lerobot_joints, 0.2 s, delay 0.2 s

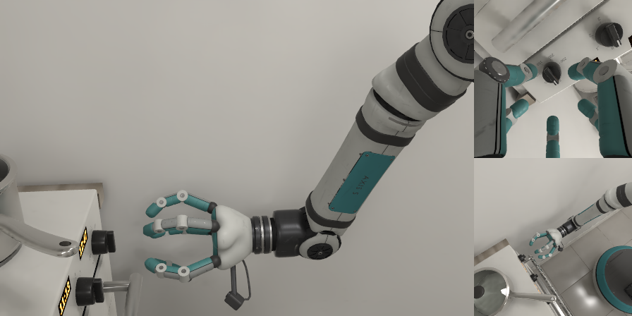R joints -39 85 70 126 74 -160, 498 610 857, 0 100 0, 0 0 100, 70, tips 0 -44 147, 41 -13 147, 25 35 146, -25 35 146, -41 -13 147. Torso joints 749. Camera -190 532 1314, 90 -7 -42, -8 -100 -1
{"j1.pos": -39.2, "j2.pos": 84.9, "j3.pos": 69.6, "j4.pos": 126.1, "j5.pos": 74.2, "j6.pos": -159.8, "grip.pos": 44, "thumb_x.pos": 0.0, "thumb_y.pos": -43.5, "thumb_z.pos": 146.6, "index_x.pos": 40.5, "index_y.pos": -13.0, "index_z.pos": 146.8, "middle_x.pos": 25.3, "middle_y.pos": 34.5, "middle_z.pos": 146.3, "ring_x.pos": -25.3, "ring_y.pos": 34.5, "ring_z.pos": 146.3, "little_x.pos": -40.5, "little_y.pos": -13.0, "little_z.pos": 146.8, "t1.pos": 749.1}

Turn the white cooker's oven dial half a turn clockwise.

{"j1.pos": -40.4, "j2.pos": 86.0, "j3.pos": 66.6, "j4.pos": 126.8, "j5.pos": 72.7, "j6.pos": -158.6, "grip.pos": 39, "thumb_x.pos": 0.0, "thumb_y.pos": -38.6, "thumb_z.pos": 146.6, "index_x.pos": 35.5, "index_y.pos": -11.0, "index_z.pos": 146.8, "middle_x.pos": 22.3, "middle_y.pos": 31.5, "middle_z.pos": 146.3, "ring_x.pos": -22.3, "ring_y.pos": 31.5, "ring_z.pos": 146.3, "little_x.pos": -35.5, "little_y.pos": -12.0, "little_z.pos": 146.8, "t1.pos": 749.0}
